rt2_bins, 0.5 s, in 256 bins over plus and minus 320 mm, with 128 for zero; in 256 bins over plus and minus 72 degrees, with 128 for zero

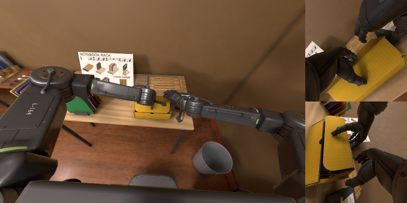R 532 -80 149, 54 -1 -84, 56 75 34, 64, tips 13 1 104, 18 77 105, 4 77 105, -10 78 102, -23 80 90. L 520 20 134, 7 -1 -100, -99 11 -7, 68, tips 12 -1 105, 18 -81 106, 4 -81 105, -10 -77 102, -23 -78 91. Base. Head 3 50. Camera 131 3 610, 64 3 -77, 5 -100 0

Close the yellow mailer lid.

0 114 97 136 158 146 101 54 128 128 128 128 128 128 128 128 128 128 128 128 128 128 128 130 128 124 126 108 128 111 128 127 128 128 128 128 128 128 128 128 128 128 128 128 128 128 128 128 128 128
